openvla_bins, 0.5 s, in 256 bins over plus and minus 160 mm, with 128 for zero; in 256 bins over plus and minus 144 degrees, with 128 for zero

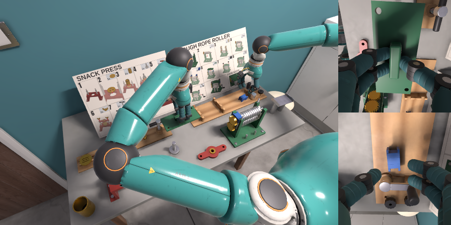R 387 -122 927, 4 65 76, -49 -65 58, 34, tips 0 -26 146, 12 25 147, -12 25 147. L 41 9 679, 6 63 77, -41 -69 60, 8, tips 0 13 145, 12 -12 146, -12 -12 146. Base. Camera 726, -5 -65 -75

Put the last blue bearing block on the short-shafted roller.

131 150 152 128 127 128 69 128 128 128 128 128 128 128 128 128 128 128 128 128 128 128 0 128 128 128 128 128 128 128 128 128 128 128 128
